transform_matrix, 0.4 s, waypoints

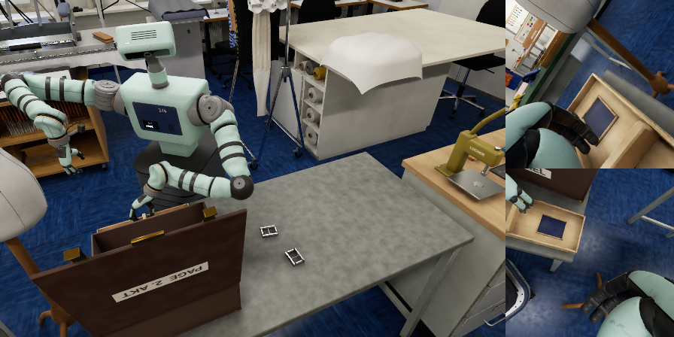R 329 -207 241, -61 -7 -79, 78 9 -62, 34, tips 12 16 104, 18 63 105, 3 63 105. L 365 37 60, 11 8 -99, -64 77 -1, 35, tips 13 -15 104, 18 -63 105, 3 -64 105. Base. Camera 1057 682 935, -76 -24 -61, -29 96 -2
right matrix: -0.114 0.780 -0.615 0.329 0.994 0.090 -0.070 -0.207 0.000 -0.619 -0.786 0.241; gripper: 0.034; thumb: 0.012 0.016 0.104; index: 0.018 0.063 0.105; middle: 0.003 0.063 0.105
left matrix: -0.761 -0.640 0.109 0.365 -0.635 0.768 0.084 0.037 -0.137 -0.005 -0.991 0.060; gripper: 0.035; thumb: 0.013 -0.015 0.104; index: 0.018 -0.063 0.105; middle: 0.003 -0.064 0.105
base: 0.000 0.000 0.000

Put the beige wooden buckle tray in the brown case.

left matrix: -0.760 -0.640 0.109 0.365 -0.635 0.768 0.084 0.037 -0.137 -0.005 -0.991 0.040; gripper: 0.022; thumb: 0.013 -0.026 0.103; index: 0.018 -0.056 0.104; middle: 0.003 -0.059 0.105
